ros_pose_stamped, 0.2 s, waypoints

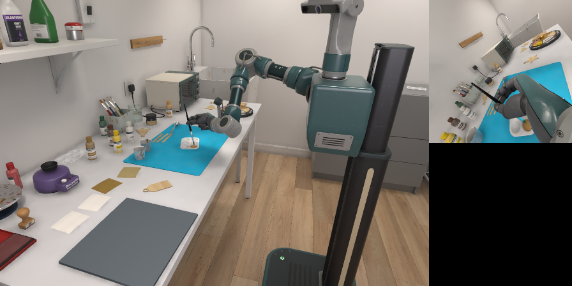R 586 -125 128, 96 8 -25, 8 -100 1, 4, tips 15 37 125, 23 56 125, 6 56 125, -10 43 56, -22 42 51. Base. Camera 146 957 554, 26 -87 -41, -96 -29 1
pose: {position: {x: 0.5857, y: -0.1249, z: 0.1277}, orientation: {x: -0.791, y: -0.033, z: -0.610, w: 0.022}}
gripper: {position: 0.0037}
thumb: {thumb_x: 0.0146, thumb_y: 0.0373, thumb_z: 0.1246}
index: {index_x: 0.0232, index_y: 0.0563, index_z: 0.1250}
middle: {middle_x: 0.0055, middle_y: 0.0557, middle_z: 0.1252}
ring: {ring_x: -0.0099, ring_y: 0.0427, ring_z: 0.0561}
little: {little_x: -0.0219, little_y: 0.0416, little_z: 0.0507}
base: {forward: 0.0000, left: 0.0000, turn_left: 0.000}

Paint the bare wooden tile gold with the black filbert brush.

pose: {position: {x: 0.5888, y: -0.1252, z: 0.1135}, orientation: {x: -0.791, y: -0.033, z: -0.610, w: 0.023}}
gripper: {position: 0.0000}
thumb: {thumb_x: 0.0146, thumb_y: 0.0533, thumb_z: 0.1186}
index: {index_x: 0.0218, index_y: 0.0485, index_z: 0.1221}
middle: {middle_x: 0.0053, middle_y: 0.0478, middle_z: 0.1215}
ring: {ring_x: -0.0100, ring_y: 0.0429, ring_z: 0.0561}
little: {little_x: -0.0216, little_y: 0.0417, little_z: 0.0506}
base: {forward: 0.0001, left: -0.0006, turn_left: 0.000}
